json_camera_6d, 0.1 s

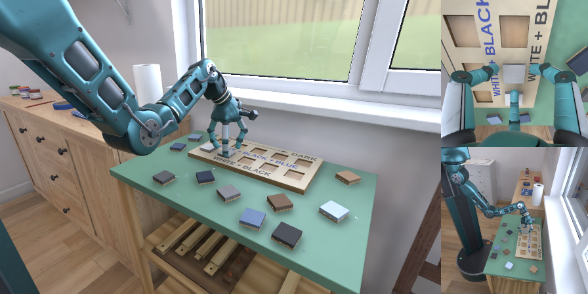R 20 0 736, 2 91 41, -91 19 -38, 61, tips 0 -40 153, 34 20 152, -32 19 152. Base. Camera 1107, -1 -91 -41
{"arm": {"position": [0.020, 0.000, 0.736], "rotation": [0.424, 0.368, -0.828, -0.906, 0.188, -0.380], "gripper": 0.061, "thumb": [0.000, -0.040, 0.153], "index": [0.034, 0.020, 0.152], "middle": [-0.032, 0.019, 0.152]}, "base": [0.000, 0.000, 0.000]}

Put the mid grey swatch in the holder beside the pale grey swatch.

{"arm": {"position": [0.020, -0.009, 0.723], "rotation": [0.408, 0.371, -0.834, -0.913, 0.181, -0.366], "gripper": 0.064, "thumb": [0.000, -0.041, 0.153], "index": [0.036, 0.020, 0.152], "middle": [-0.035, 0.020, 0.153]}, "base": [0.000, 0.000, 0.000]}
